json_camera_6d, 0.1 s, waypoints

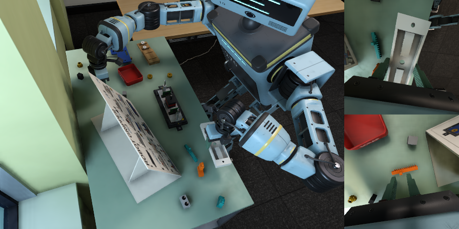R -309 -133 1061, -9 58 81, 40 77 -50, 27. L 170 115 921, -9 58 81, 96 -15 21, 60. Base. Camera 874, 9 -58 -81
{"right": {"position": [-0.309, -0.133, 1.061], "rotation": [0.912, -0.278, 0.303, 0.400, 0.768, -0.500], "gripper": 0.027}, "left": {"position": [0.170, 0.115, 0.921], "rotation": [-0.249, -0.800, 0.546, 0.965, -0.155, 0.213], "gripper": 0.060}, "base": [0.000, 0.000, 0.000]}

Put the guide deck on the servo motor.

{"right": {"position": [-0.308, -0.133, 1.060], "rotation": [0.905, -0.286, 0.313, 0.413, 0.762, -0.498], "gripper": 0.027}, "left": {"position": [0.166, 0.105, 0.915], "rotation": [-0.248, -0.806, 0.537, 0.964, -0.150, 0.220], "gripper": 0.050}, "base": [0.000, 0.000, 0.000]}
